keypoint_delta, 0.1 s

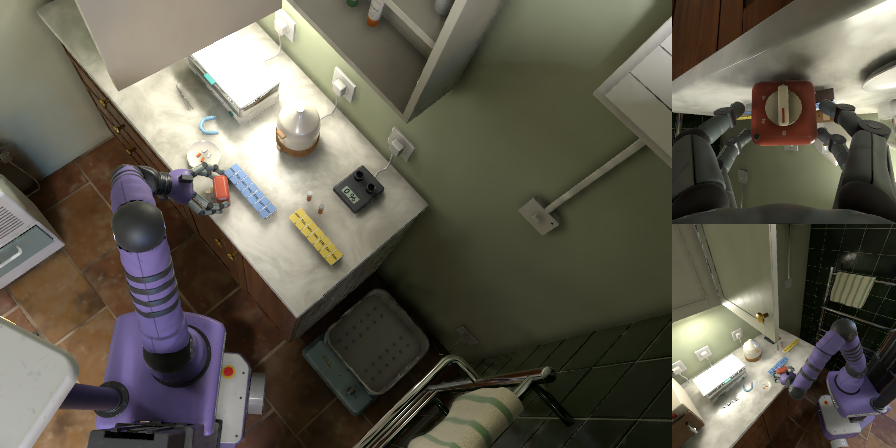R -153 1408 573, 81 57 16, -20 0 98, 82, tips 18 -51 146, 18 47 146, -18 47 146, -18 -47 146. Camera 1460, 11 94 33, 99 -12 0

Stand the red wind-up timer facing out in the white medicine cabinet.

R504504501498499507501499492t500504500i500495500m500495500r500505500
